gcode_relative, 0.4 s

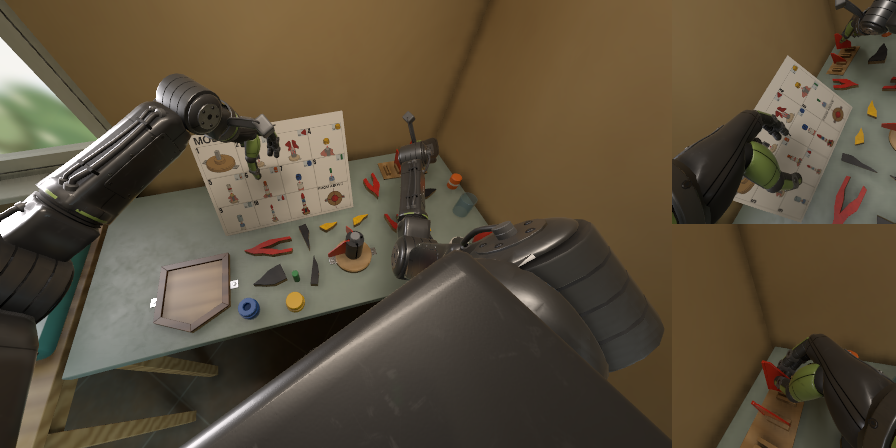R 504 -654 103, 66 -26 -70, -30 -95 7, 0, tips 16 40 123, 22 53 125, 6 50 125, -10 40 61, -21 40 55. L 537 -150 273, -1 0 -100, -62 78 1, 62, tips 15 -8 125, 24 -85 126, 7 -85 126, -10 -40 66, -22 -39 60. Base. Camera 84 -42 674, 46 -31 -83, -56 -83 0

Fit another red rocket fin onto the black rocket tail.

T1 G91 G1 X-32.5 Y57.5 Z36.1 A-0.1 B0.0 C15.6 S0.0
T1 M100 (thumb) -1.1 0.0 0.2
T1 M100 (index) 0.4 1.4 1.9
T1 M100 (ring) 0.1 0.3 -3.1
T1 M100 (little) -0.6 0.8 -2.4
T2 G91 G1 X-0.3 Y-0.1 Z0.2 A0.0 B0.0 C0.0 S62.2
